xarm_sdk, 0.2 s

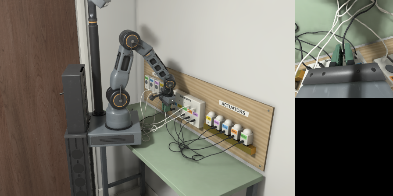R 345 110 153, -5 21 -98, -43 88 21, 11. Base. Camera 69 -1516 837, 9 93 -35, 99 -10 0
arm.set_servo_cartesian([345.4, 110.3, 153.0, 167.8, 2.6, -154.4])
arm.set_gripper_position(100)
base.move(0.0, 0.0, 0.0)

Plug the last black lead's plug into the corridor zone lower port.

arm.set_servo_cartesian([364.1, 114.8, 126.6, 168.1, 3.0, -154.9])
arm.set_gripper_position(5)
